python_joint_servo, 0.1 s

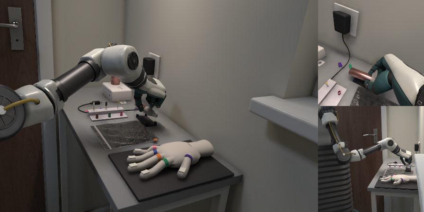R joints 9 27 100 17 -58 43, 539 -379 54, 29 25 -92, 85 -51 13, 9, tips 15 30 124, 15 62 126, 7 45 63, -10 42 56, -22 42 51. Torso joints 330. Base. Camera -149 -781 345, 83 44 -34, 49 -87 9
arm.servo_j([0.158, 0.479, 1.747, 0.294, -1.009, 0.753])
arm.gripper.move(0.009)
arm.move_thumb(0.015, 0.030, 0.124)
arm.move_index(0.015, 0.062, 0.126)
arm.move_middle(0.007, 0.045, 0.063)
arm.move_ring(-0.010, 0.042, 0.056)
arm.move_little(-0.022, 0.042, 0.051)
torso.move(0.330)
base.move(0.000, 0.000, 0.000)

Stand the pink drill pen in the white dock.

arm.servo_j([0.167, 0.442, 1.825, 0.255, -1.014, 0.586])
arm.gripper.move(0.000)
arm.move_thumb(0.016, 0.045, 0.120)
arm.move_index(0.018, 0.046, 0.120)
arm.move_ring(-0.011, 0.042, 0.057)
